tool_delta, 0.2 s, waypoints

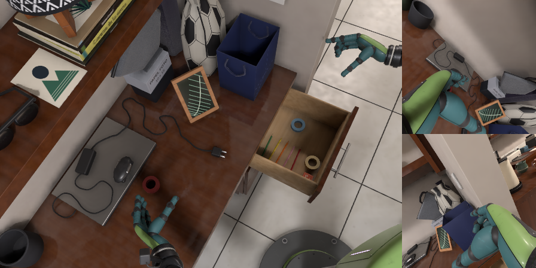R 325 937 638, -92 33 -24, -29 -13 95, 80, tips 15 -12 123, 17 106 124, 4 59 107, -12 60 112, -25 74 109. L -209 911 203, 20 19 96, 91 -40 -11, 96, tips 15 12 123, 21 -106 124, 4 -106 125, -13 -107 122, -28 -104 102. Camera 1447, -9 92 39, 100 10 0

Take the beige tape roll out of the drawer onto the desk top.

R500500500500500500492t500500500i498500500m502483471r502479458l505464455
